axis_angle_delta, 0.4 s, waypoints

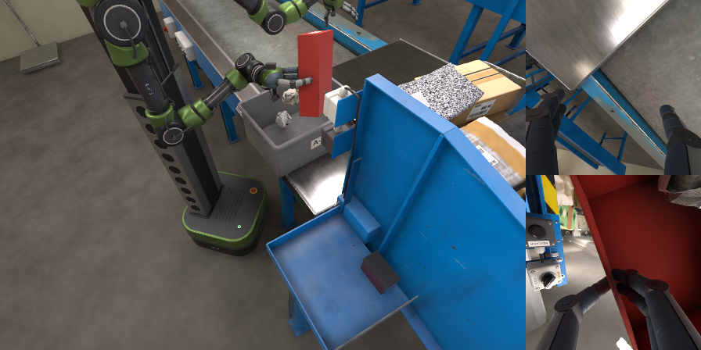R 527 -59 353, 100 -1 7, 2 98 -19, 0, tips 0 -7 145, 12 5 145, -12 9 147. L 531 686 179, 33 34 -88, -94 6 -33, 126, tips 0 75 145, 12 -74 147, -12 -74 147. Camera 677 -814 888, -26 55 -79, 95 30 -10

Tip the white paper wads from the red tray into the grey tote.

right position: -5.3 1.5 3.3; rotation: -0.14 -0.90 -0.42 21.5; thumb: 0.0 2.2 -1.1; index: 0.0 -2.1 -1.3; middle: 0.0 -2.9 -1.8
left rotation: 0.66 -0.75 -0.06 0.1
